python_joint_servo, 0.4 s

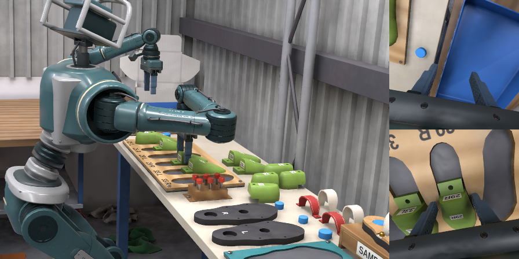R joints 87 32 -83 121 90 -96 93, 349 -79 38, 0 0 -100, 8 100 0, 64. L joints 104 73 -79 103 100 -112 32, 400 390 170, 1 0 -100, 0 100 0, 60. Torso joints 254. Base. Camera -469 -1900 633, 41 88 -24, 91 -41 5
right.servo_j([1.512, 0.561, -1.453, 2.115, 1.569, -1.670, 1.627])
right.gripper.move(0.064)
left.servo_j([1.807, 1.276, -1.371, 1.796, 1.738, -1.961, 0.563])
left.gripper.move(0.060)
torso.move(0.254)
base.move(0.000, 0.000, 0.000)

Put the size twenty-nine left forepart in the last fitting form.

right.servo_j([1.582, 0.594, -1.379, 2.000, 1.659, -1.744, 1.490])
right.gripper.move(0.071)
left.servo_j([1.807, 1.274, -1.371, 1.795, 1.738, -1.961, 0.563])
